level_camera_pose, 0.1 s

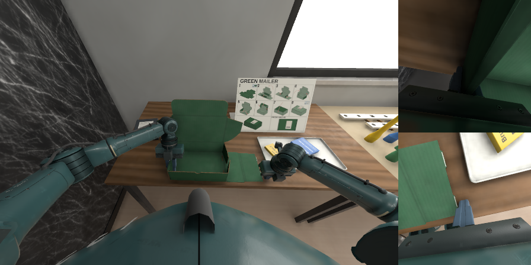R 299 550 278, 5 99 16, 100 -5 -4, 0. L -123 537 303, -1 91 -41, 100 -1 -4, 13. Base. Head 0 45. Camera 564, 0 71 71, 100 0 0
R575638319505599516600495496000 L469634326499591459600499496013 B500500500 E500500

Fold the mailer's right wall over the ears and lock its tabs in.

R574639320505599516600496496000 L469638324499588453600499496013 E501500
